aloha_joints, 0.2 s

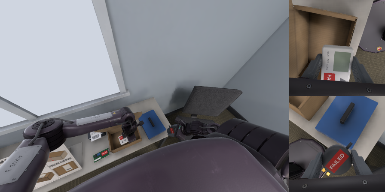R joints -38 2 39 117 -75 -36 4, 262 -298 178, 38 33 -86, 64 -77 0, 56. L joints 64 6 -106 88 -76 -31 89, 345 -8 164, 8 10 -99, -99 -9 -9, 57. Torso joints 932. Base. Camera 123 -34 876, 57 -23 -79, -38 -92 0
[1.119, 0.113, -1.850, 1.538, -1.323, -0.537, 1.555, 0.52, -0.669, 0.035, 0.673, 2.038, -1.317, -0.622, 0.078, 0.50, 0.932, 0.000, 0.000, 0.000]

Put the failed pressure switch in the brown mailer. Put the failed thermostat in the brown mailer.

[1.095, 0.204, -1.895, 1.495, -1.120, -0.548, 1.338, 0.43, -0.670, 0.032, 0.671, 2.042, -1.316, -0.625, 0.078, 0.42, 0.932, 0.000, 0.000, 0.000]
